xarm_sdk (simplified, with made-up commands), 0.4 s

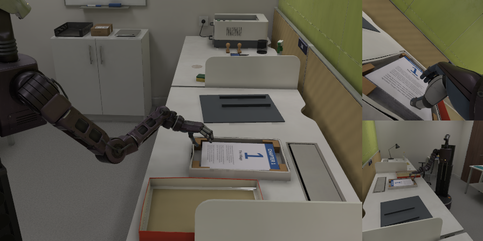R 641 -287 87, 32 -32 -89, 62 -64 45, 48, tips 13 8 105, 18 69 105, 3 68 106, -11 69 102, -23 71 92. Base. Camera -319 -1248 812, 60 68 -42, 75 -66 -1
arm.set_servo_cartesian([640.8, -287.4, 87.2, 153.1, 0.0, 44.3])
arm.set_gripper_position(509)
arm.move_thumb(12.6, 7.7, 104.7)
arm.move_index(17.8, 69.0, 105.4)
arm.move_middle(3.1, 68.3, 105.6)
arm.move_ring(-10.7, 69.3, 101.9)
arm.move_little(-22.8, 71.2, 92.1)
base.move(0.0, 0.0, 0.0)

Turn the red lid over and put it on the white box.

arm.set_servo_cartesian([641.4, -286.9, 90.8, 153.0, 0.0, 44.3])
arm.set_gripper_position(485)
arm.move_thumb(12.6, 10.1, 104.7)
arm.move_index(17.8, 68.3, 105.4)
arm.move_middle(3.2, 68.0, 105.5)
arm.move_ring(-10.7, 69.3, 101.8)
arm.move_little(-22.7, 71.3, 92.1)
